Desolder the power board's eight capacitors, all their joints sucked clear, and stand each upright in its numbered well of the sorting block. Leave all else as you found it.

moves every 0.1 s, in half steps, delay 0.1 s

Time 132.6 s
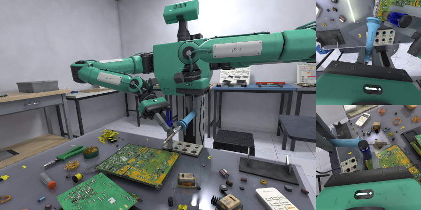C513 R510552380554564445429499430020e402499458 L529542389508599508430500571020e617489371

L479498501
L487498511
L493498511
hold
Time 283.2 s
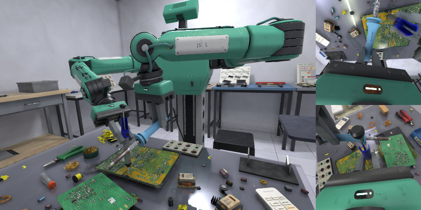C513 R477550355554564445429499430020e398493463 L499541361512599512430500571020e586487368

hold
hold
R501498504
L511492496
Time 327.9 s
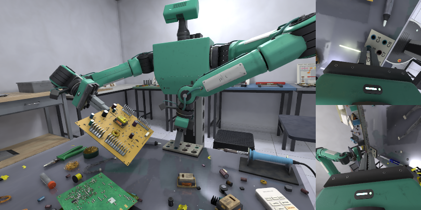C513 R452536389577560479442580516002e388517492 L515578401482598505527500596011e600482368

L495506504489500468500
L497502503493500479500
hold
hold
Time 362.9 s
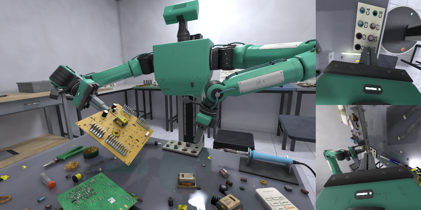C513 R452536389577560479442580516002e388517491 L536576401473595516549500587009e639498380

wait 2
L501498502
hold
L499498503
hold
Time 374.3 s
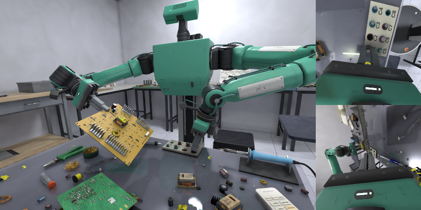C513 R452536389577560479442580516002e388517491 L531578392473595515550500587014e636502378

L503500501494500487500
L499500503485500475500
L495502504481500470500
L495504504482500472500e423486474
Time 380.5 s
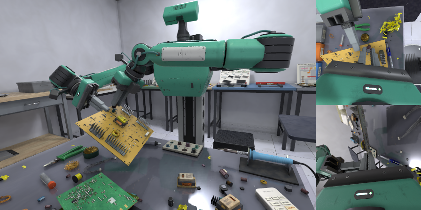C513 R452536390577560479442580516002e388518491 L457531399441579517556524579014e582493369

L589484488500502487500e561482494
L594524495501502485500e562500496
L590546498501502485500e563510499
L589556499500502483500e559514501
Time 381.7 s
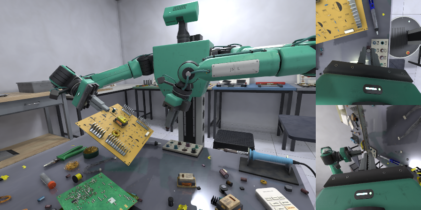C513 R452536390577560479442580516002e388518491 L512558397469593519563505577014e622500372

L558578501501502489500e527526512
L543580502501500491500
L523550500500500494500
L507514502
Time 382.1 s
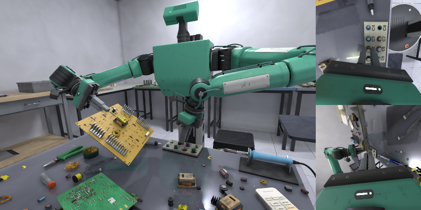C513 R452536389577560479442580516002e388518491 L523575397476595521564500577014e627505375

hold
hold
hold
hold
L502506499
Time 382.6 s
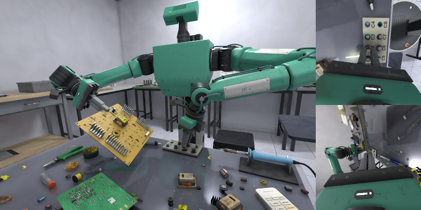C513 R452536389577560479442580516002e388518491 L523575397477595520564500577014e626505375

L504512499
L503512501
L503508501
L502504499
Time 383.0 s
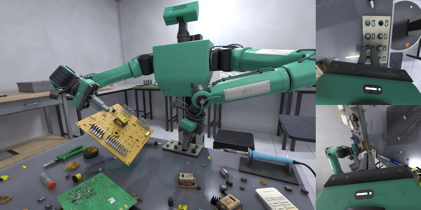C513 R452536389577560479442580516002e388518491 L523578396477595520564499577014e626506375

L504500499497500499500
L504500501490500491500
L501502502483500481500
L497504503478500474500
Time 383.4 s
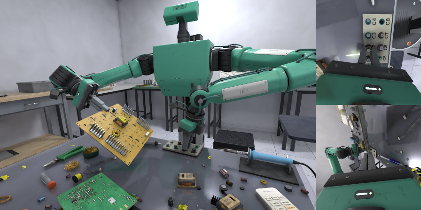C513 R452536390577560479442580516002e388518491 L523579396483598514564500577014e622505373

L497504503476500474500
L499500503484500484500
hold
hold
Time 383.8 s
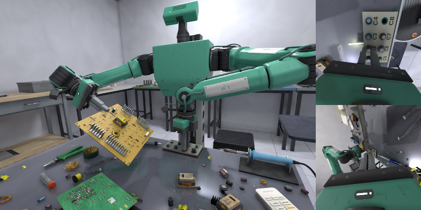C513 R452536390577560479442580516002e388518491 L523579396496600503564500577014e612504370

hold
hold
hold
L501500502
L499500503
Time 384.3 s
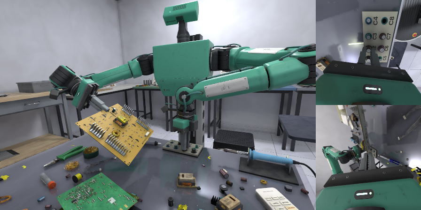C513 R452536390577560479442580516002e388518491 L523580396496600503564500577014e612504370

hold
L501498502500500500500
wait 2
L501500502497500497500
L499502503494500494512e475494496
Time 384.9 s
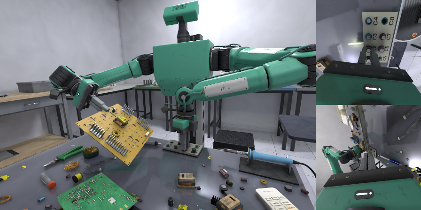C513 R452536390577560479442580516002e388518491 L523580397497600503564500577014e611504370

hold
hold
L503500501499500498500
L501492502500498500496
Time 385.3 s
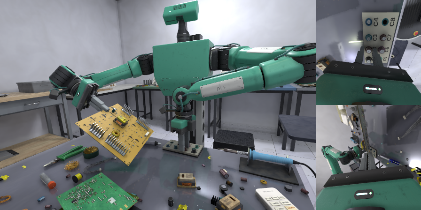C513 R452536390577560479442580516002e388518491 L522580397499600500564500577026e609503370

L487460500504492505500
L470428500507486508500
L453420499510480511500
L442426499513476514500e486478496
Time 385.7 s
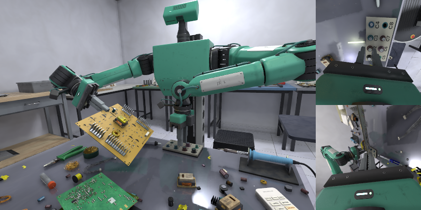C513 R452536390577560479442580516002e388518491 L518570396495600503558500582022e608499369

L438434498514476516500e480480496
L435438497514474516500
L434440498514474516500
L434440498514474516500
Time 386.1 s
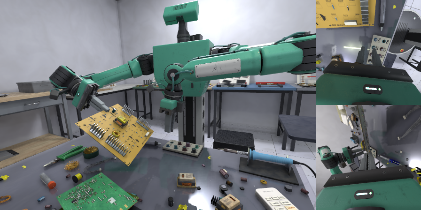C513 R452536390577560479442580516002e388518491 L504556396482598512541496591022e603496369

L434442498514474516500
L433444496514474516500
L433446496512474517500
L433446496512474517500
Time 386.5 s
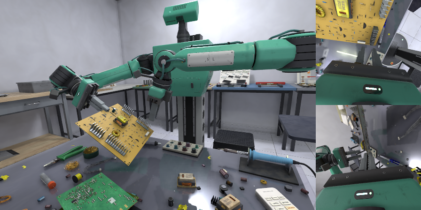C513 R452536390577560479442580516002e388518491 L488543394468593517523490597022e597495368

L435446497514476516500e470494500
L435450497514476516500e468494500
L433454496512474517500e466500501
L434464498512474517500e465502502
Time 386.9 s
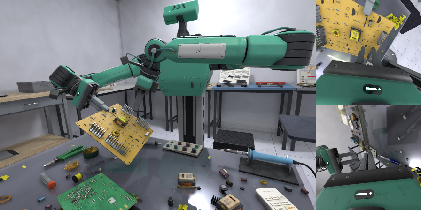C513 R452536390577560479442580516002e388518491 L473532393454587519506482598022e590493368

L433486502512474517500
L439512508512478515500
L465514508508488510500
hold
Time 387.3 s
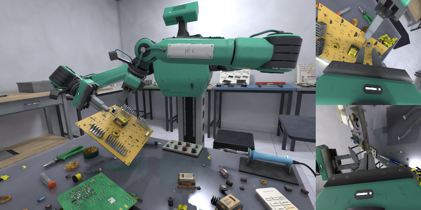C513 R452536390577560479442580516002e388518491 L459531394442579517492473596022e583497369

hold
hold
hold
hold
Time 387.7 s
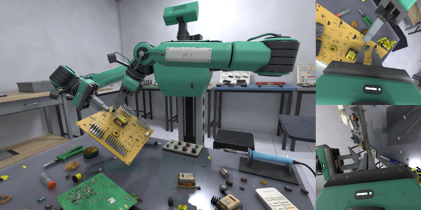C513 R452536390577560479442580516002e388518491 L459531394441579517492473596022e583497369

hold
L504498501500498500500
hold
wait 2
L492512503
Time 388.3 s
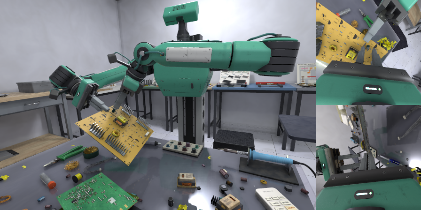C513 R452536390577560479442580516002e388518491 L459531394441579517491473596022e583497368

L487524505499500498500
L489520504
L495508504
hold
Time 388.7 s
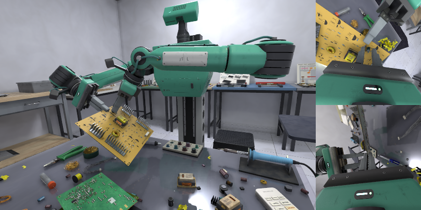C513 R452536390577560479442580516002e388518491 L456535394442579517491473596022e580499369

hold
L504498501500500500478
hold
hold
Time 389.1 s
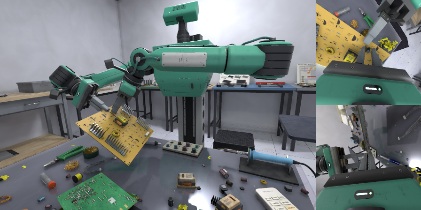C513 R452536390577560479442580516002e388518491 L457535394442579517491473596009e580499369

hold
L503496501
L504494501
L506490500
L506492500
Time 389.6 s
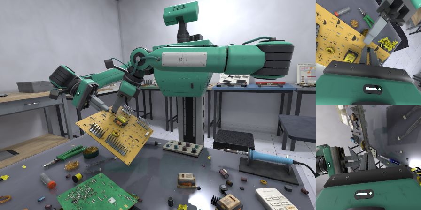C513 R452536390577560479442580516002e388518491 L457535394442579517491473596008e581498369

hold
hold
hold
L531472498497500499500
L562450496494500496500
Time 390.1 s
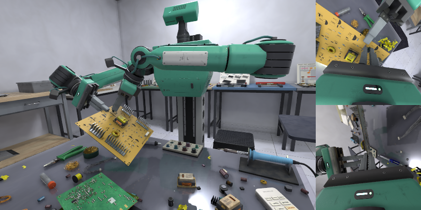C513 R452536390577560479442580516002e388518491 L458534394442580517491473596008e583497369

L580472506492500490500e553464494
L586512523491498486500
L583538533491498486500
L578548535491498486500
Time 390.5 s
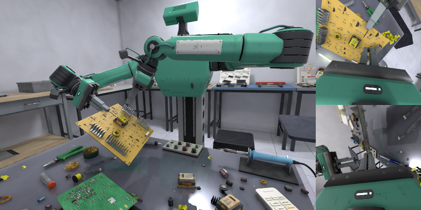C513 R452536390577560479442580516002e388518491 L475531396448584511488480597008e595492368

L574554538491498486500
L573554538491500486500
L571558539491500486500
L569560535491498486500
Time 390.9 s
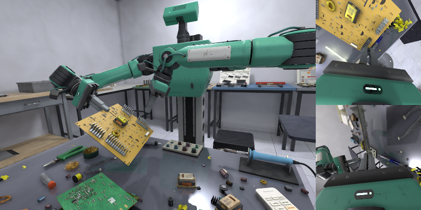C513 R452536390577560479442580516002e388518491 L491544404456590504485488598008e602494368

L567562536492498488500e518512502
L565566535492498488500e512522504
L555570530492500490500e510530503
L547578526494500489500
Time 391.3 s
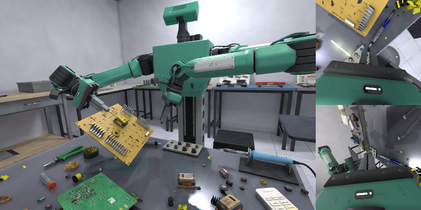C513 R452536390577560479442580516002e388518491 L504558412465594498483496598008e605499369

L534586520495498491500
L524582513
L513550506497500499500
L505514502
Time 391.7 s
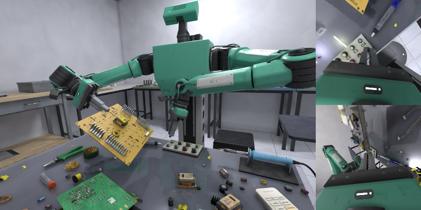C513 R452536389577560479442580516002e388518491 L511576415469595495482500598008e606509370

hold
hold
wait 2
L500498500
hold
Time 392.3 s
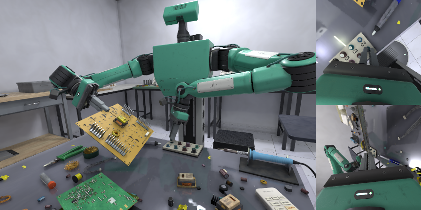C513 R452536390577560479442580516002e388518491 L511577415469595494482500598008e605509370

hold
hold
L503506501
L504512501501500497500
L504512501
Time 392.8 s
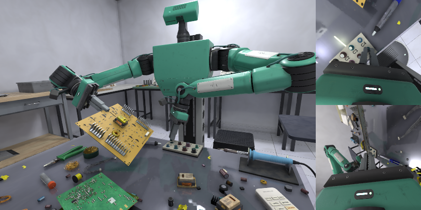C513 R452536390577560479442580516002e388518491 L511578415470595494482500598008e605509370

L503508501
L505504502
L507500502499500498500
L504500501502500487500
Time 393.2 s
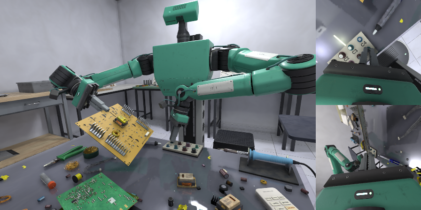C513 R452536390577560479442580516002e388518491 L512579415471595495482500598008e606510370

L498500501504500475500
L498502501505500466500
L499504503505500466500e433480496
L499502503504500480500
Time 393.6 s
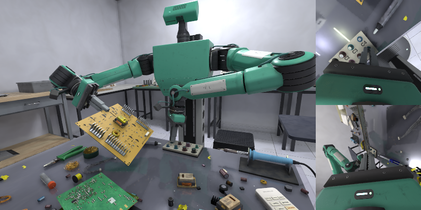C513 R452536389577560479442580516002e388518491 L511580415490599498482500598008e593506369

L501500502502500493500
hold
hold
hold
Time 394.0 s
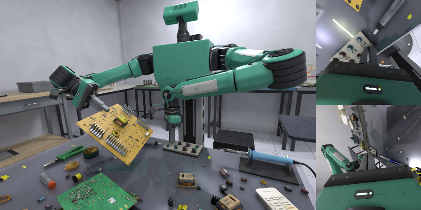C513 R452536390577560479442580516002e388518491 L511581415496600500482500598008e591506369

hold
L503500501501500496500
L502502499501500491512
L500500500500500494500
